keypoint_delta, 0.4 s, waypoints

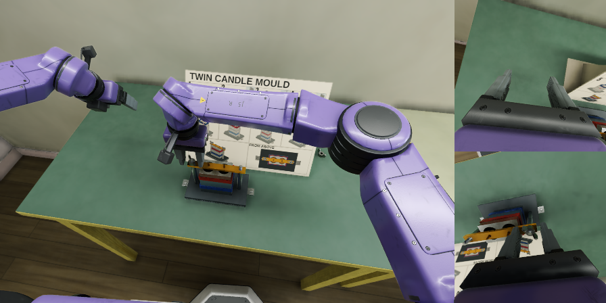R -97 502 344, 0 100 0, -99 0 15, 42. L -316 440 502, 6 85 52, 99 0 -12, 74. Base. Camera 1495, 0 80 60, 100 0 0

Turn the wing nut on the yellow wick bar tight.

R500500500460501506539500494 L500500500 B500500500
